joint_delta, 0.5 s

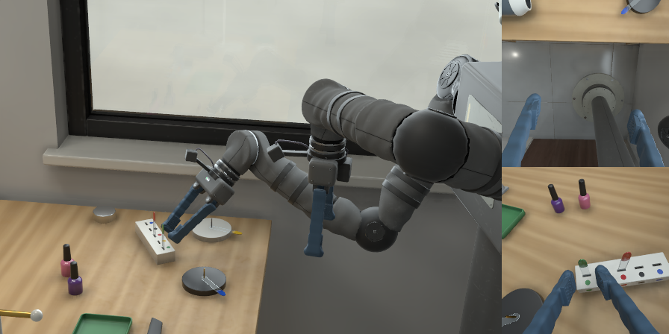R joints 28 -13 27 100 155 103 105, 671 -272 69, 69 21 -70, 30 -96 0, 30. L joints 116 25 -106 116 -97 91 -144, 413 48 242, 0 0 -100, -36 -93 0, 124. Camera 743 1344 1012, -13 -89 -43, -99 13 3

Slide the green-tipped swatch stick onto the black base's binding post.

R508503498455522447523500
